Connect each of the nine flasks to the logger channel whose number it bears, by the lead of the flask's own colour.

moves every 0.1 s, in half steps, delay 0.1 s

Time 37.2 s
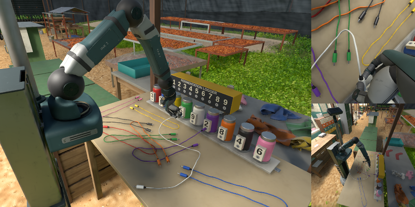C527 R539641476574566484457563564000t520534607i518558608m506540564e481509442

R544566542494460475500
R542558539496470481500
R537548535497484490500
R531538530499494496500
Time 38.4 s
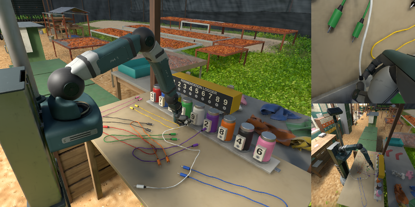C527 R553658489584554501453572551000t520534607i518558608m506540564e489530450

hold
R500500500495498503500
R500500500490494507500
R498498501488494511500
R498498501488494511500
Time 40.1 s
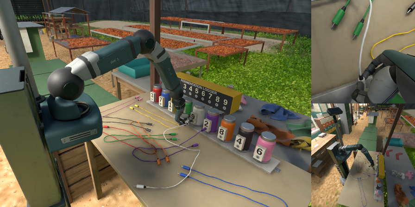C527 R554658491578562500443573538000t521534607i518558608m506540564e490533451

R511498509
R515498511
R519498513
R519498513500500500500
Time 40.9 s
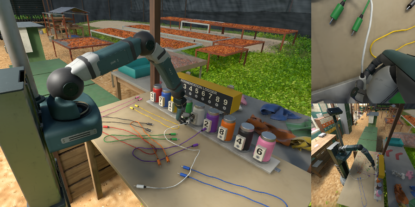C527 R556658493578563499442572537000t523535605i519557607m506540564e490535451

R512496506
R512496506
hold
hold
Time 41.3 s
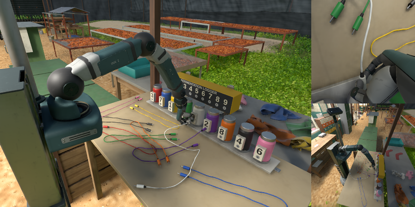C527 R556658493578563499441572537000t523535605i519557607m506540564e490535451

R513494511501502502500
R515492514498504504500
R517492510497500502500
R517494507499494498500
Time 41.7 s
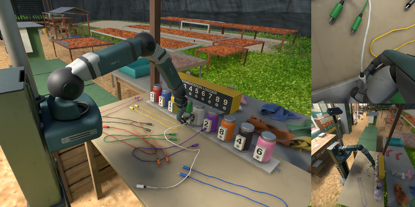C527 R556658493576565498440571537000t524535605i519557607m506540564e490536451

R516496506501492494500
R516498506504494492500
R515500507506500491500
R513500511508506494500
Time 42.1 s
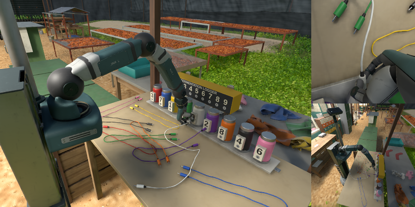C527 R557658493578562502441573534000t524536605i518558607m506540564e491535451

R511498512506510498500
R508496511502510503500
R507494507500502503500
R511494505497496502500
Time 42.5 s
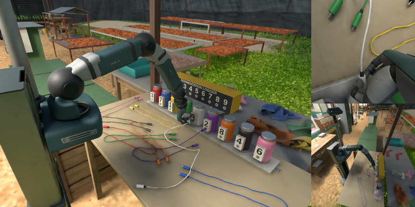C527 R557659494578562499443572539000t524535605i518558607m506540564e490536451

hold
R509494506500498500500
hold
hold
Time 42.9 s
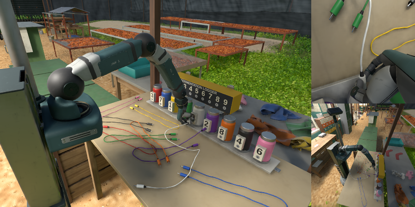C527 R557658494578563500441572536000t524536605i518558607m506540564e491536451

R504498502t497509495i502489494
R499500498t499500500i500499500
Rt500498500i500502500
R500500500500502500500t501496500i500504500
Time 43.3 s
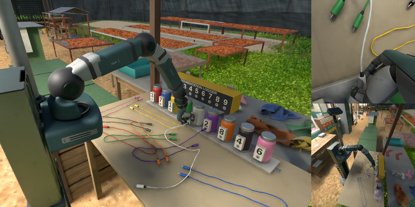C527 R557658493578563500442573537000t524535605i518558608m506540564e490535451

R497500495503504498500t501495501i500504499
R491500491508508497500
R489500488511512495500t497499500i499502500m500501504
R488500486513514494500t495500500m501502507
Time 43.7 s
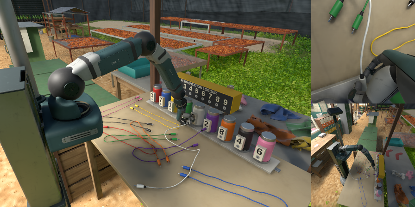C527 R556659492579562499444572541007t525530606i518562607m506540564e490534451

R488500486513512494500t495500500i500501501m501502507
R490500490511508495500t496500501m500501505
R495500493505504497500m500501504
R499500498502502499500m500501503
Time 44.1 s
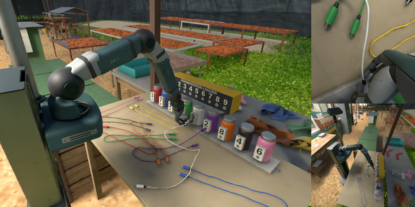C527 R554658490582558497452571552008t519530606i518564608m506542572e490531450

hold
hold
Rt499505500i500495500
R499500498t500505500
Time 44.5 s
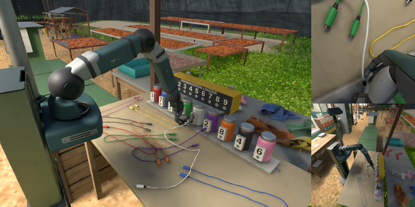C527 R554658490582557497452570553007t518531607i518563608m506543574e490531450

Ri500495500
Rt500502500i500497500
hold
Rt500502500
Rt500500499i500497499
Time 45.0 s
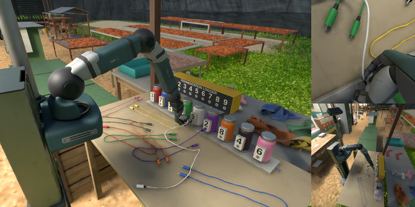C527 R554658489582558497452570553000t518536607i518558608m506543574e490531450

R501500502t501505496i502493496m500500498
R505500504t500501499i500498499m500501500
R507500507t500500501i500502501m500500501
R511498509i499503502
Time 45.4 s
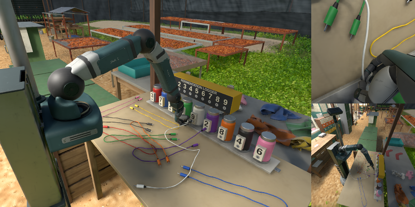C527 R554659490582558497452570552000t518537605i519556607m506544574e490532450

R514498512500500500500
R516498513t498499501i499502501
R518498514t498500501
R520496515
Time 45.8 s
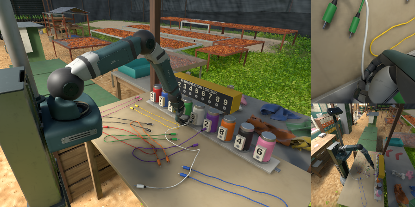C527 R555659491581558497452570552000t518536606i519556606m506543574e490533450

R523496518i499503504
Rt499502499i499501502m500500499
Rt500505497i500498500m500500497
Rt500509495i500496499
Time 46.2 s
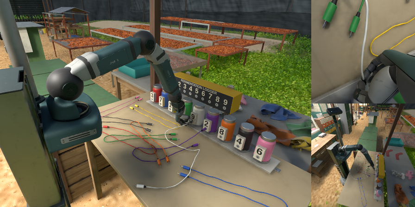C527 R555659491581558497451570552000t519536606i519555605m506543573e490534451

Rt500511495i501494499m500500497
Rt500511495i501494499m500500498
R516494513500500500500t499505498i500500501m500500499
R510496507t498494501i498510503m500500502
R505500504t497487501i497517503m500500504
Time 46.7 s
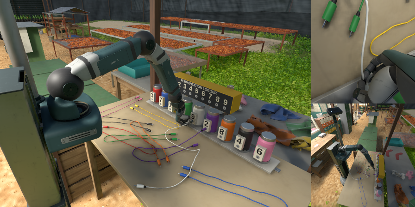C527 R555659491581559497451570551000t519536606i520555604m506543570e490534451

R500502500t497485501i497518504
R492500496t498487501
R487492495t499495500
R480484497500498500500i499500500
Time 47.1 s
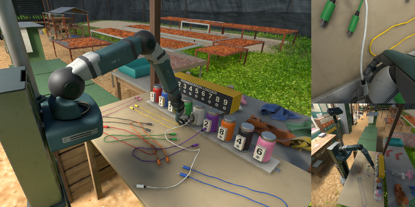C527 R554659491581558497451570552023t517521607i517573608m506543574e490532451

R476482497i500499500
R468480496504504499500
R463480492512512499500t500501500
R459482487516518498500
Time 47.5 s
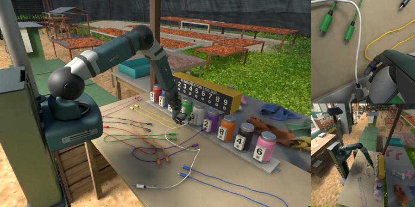C527 R549656490581558498452570553022t516521607i517572608m506543574e487528451

R460488485522524499500
R461492483526528499500
R463494479530532498500
R461492476534534500500
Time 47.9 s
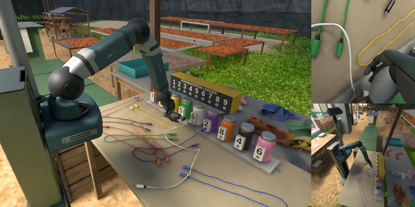C527 R540653487581558493463560571022t516521607i517572608m506543574e484522450

R459494473538536502500
R455494471542538504500
R454494469545536505500
R458498471545534505500
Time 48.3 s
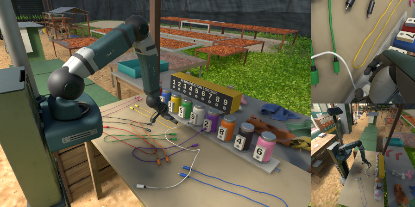C527 R530651480576563488488531594022t516521607i517572608m506543574e483520450

R464504474542528504500
R475514479534522503500
R486524483525516504500
R496530491514510502500
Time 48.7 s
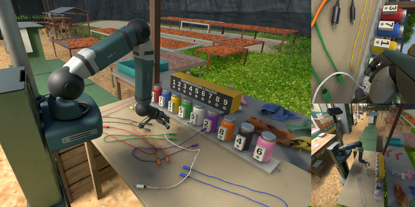C527 R522653475572569493508503600022t516521607i517572608m506543574e486526451

R505528497
R506518498
hold
hold
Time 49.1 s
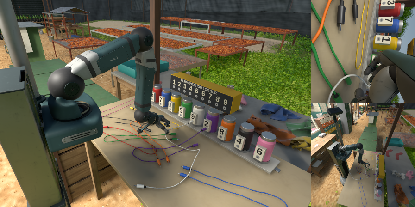C527 R523658474572569493511499599022t516521607i517572608m506543574e488531452

hold
R527510508500504503500t501505500i501495500
R558518516499508506500
R564522518500510507500i500495500
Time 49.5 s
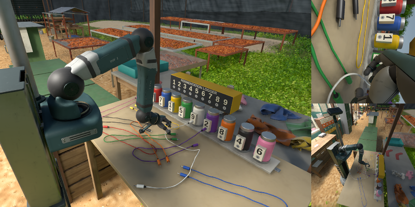C527 R529660476570571491514500599016t517525607i517569608m506543574e489532451

R556522514502508506500
R536528509t500501500
R518532504500502500500t500501498i501496498m500500499
R507530503t500501500i500500499m499500500
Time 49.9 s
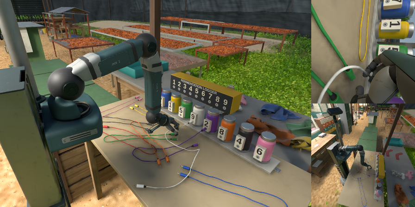C527 R537666478568572488518500598013t517527606i517566608m506543574e492538450

R500524500i500501500
R489514498m500500501
R482504498500498500500
R476500497500498500500
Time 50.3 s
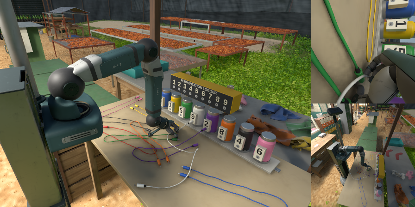C527 R536670478568572489517499598012t517528607i517567607m506543574e493541451

R478500496500498500500
R487500499
hold
hold
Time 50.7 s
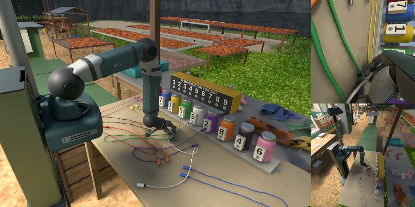C527 R533670478568573489516499599012t517528607i517567607m506543575e492541452

R499500498
hold
hold
hold
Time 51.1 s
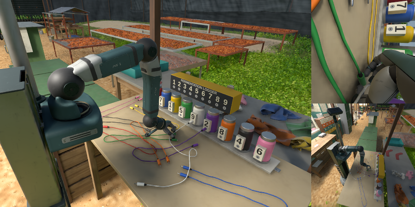C527 R533670477568573489516499599012t517528607i517567607m506543575e492541452

hold
hold
hold
R488500496500498500500t500505499i500495500
